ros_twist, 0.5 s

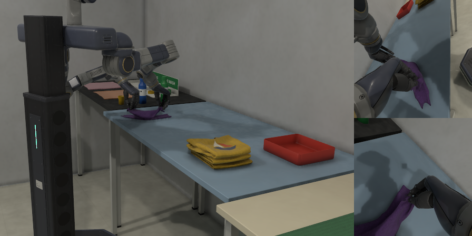R 606 25 64, 0 0 -100, 95 -31 0, 0, tips 15 43 125, 23 53 126, 3 50 125, -13 46 122, -28 49 109. L 487 142 62, 0 0 -100, -27 96 0, 0, tips 14 -40 125, 20 -51 126, 4 -50 125, -12 -47 121, -28 -49 110. Base. Camera -1016 -1417 564, 75 61 -25, 64 -77 2

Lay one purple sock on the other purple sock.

right_twist: {linear: {x: 0.018, y: 0.015, z: -0.036}, angular: {x: 0.00, y: 0.00, z: 0.00}}
right_gripper: {position: 0.000}
right_thumb: {thumb_x: 0.000, thumb_y: 0.000, thumb_z: 0.000}
right_index: {index_x: 0.000, index_y: 0.000, index_z: 0.000}
right_middle: {middle_x: 0.000, middle_y: 0.000, middle_z: 0.000}
right_ring: {ring_x: 0.000, ring_y: 0.000, ring_z: 0.000}
right_little: {little_x: 0.000, little_y: 0.000, little_z: 0.000}
left_twist: {linear: {x: 0.016, y: 0.015, z: -0.036}, angular: {x: 0.00, y: 0.00, z: 0.00}}
left_gripper: {position: 0.000}
left_thumb: {thumb_x: 0.000, thumb_y: 0.000, thumb_z: 0.000}
left_index: {index_x: 0.000, index_y: 0.000, index_z: 0.000}
left_middle: {middle_x: 0.000, middle_y: 0.000, middle_z: 0.000}
left_ring: {ring_x: 0.000, ring_y: 0.000, ring_z: 0.000}
left_little: {little_x: 0.000, little_y: 0.000, little_z: 0.000}
cmd_vel: {linear: {x: 0.000, y: 0.000}, angular: {z: 0.000}}
